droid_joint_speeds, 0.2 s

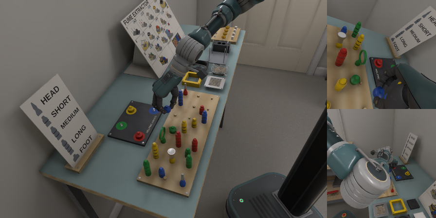R joints -8 59 -19 112 32 -46 31, 437 -295 892, 0 -1 -100, 99 12 -1, 17, tips 15 30 124, 24 63 125, 6 62 125, -10 43 56, -22 42 51. Torso joints 840. Base. Camera 639 293 1487, -22 -69 -69, -93 36 -7

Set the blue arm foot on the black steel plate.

[0.58, 0.33, -0.56, -0.88, 1.38, 0.76, -1.46, 0.97, 0.000, 0.000, 0.000, 0.000, 0.000, 0.000, 0.000, 0.000, 0.000, 0.000, 0.000, 0.000, 0.000, 0.000, 0.000, 0.000, 0.000, 0.000, 0.00]
